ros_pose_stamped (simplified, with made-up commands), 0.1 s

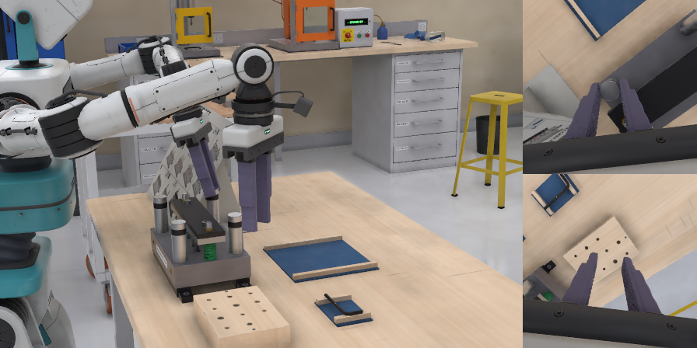R 480 -530 220, 0 0 -100, -58 -81 0, 38. L 445 -91 149, 24 -9 -97, -34 -94 0, 29. Base. Camera 307 -1744 636, 14 95 -27, 99 -16 -3
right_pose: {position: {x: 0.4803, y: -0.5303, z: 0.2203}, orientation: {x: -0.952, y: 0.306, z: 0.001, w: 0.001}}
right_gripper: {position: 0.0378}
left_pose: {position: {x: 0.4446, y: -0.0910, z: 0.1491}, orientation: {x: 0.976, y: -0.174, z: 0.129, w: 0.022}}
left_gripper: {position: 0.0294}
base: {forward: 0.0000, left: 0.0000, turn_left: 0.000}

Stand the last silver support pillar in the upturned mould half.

right_pose: {position: {x: 0.4799, y: -0.5303, z: 0.2204}, orientation: {x: -0.952, y: 0.306, z: 0.001, w: 0.001}}
left_pose: {position: {x: 0.4436, y: -0.0908, z: 0.1461}, orientation: {x: 0.976, y: -0.174, z: 0.130, w: 0.022}}
left_gripper: {position: 0.0003}
base: {forward: -0.0001, left: -0.0001, turn_left: 0.000}
